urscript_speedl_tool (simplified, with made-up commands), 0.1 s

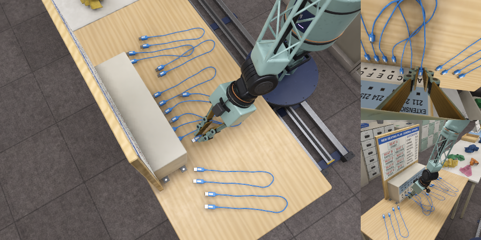R 58 982 290, -43 87 -25, 50 0 -87, 15. Camera 1093, -2 94 33, 100 2 0

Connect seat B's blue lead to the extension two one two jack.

speedl(in_tool([-0.125, -0.105, -0.078, -0.03, 0.01, -0.03]), a=5)
rq_move(255)
